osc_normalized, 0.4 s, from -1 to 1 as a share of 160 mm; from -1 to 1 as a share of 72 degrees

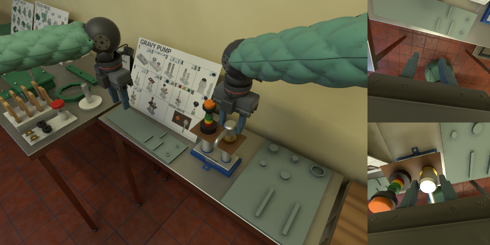R 798 -414 186, 0 0 -100, -51 -86 0, 46. L 829 -68 216, 0 0 -100, -51 -86 -1, 43. Base. Camera 310 -368 637, 72 14 -68, 16 -99 -3

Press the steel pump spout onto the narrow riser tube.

[-0.001, -0.003, 0.117, 0.000, 0.000, 0.000, 0.17, -0.002, 0.001, 0.002, 0.000, 0.000, 0.000, 0.22, 0.000, 0.000, 0.000]
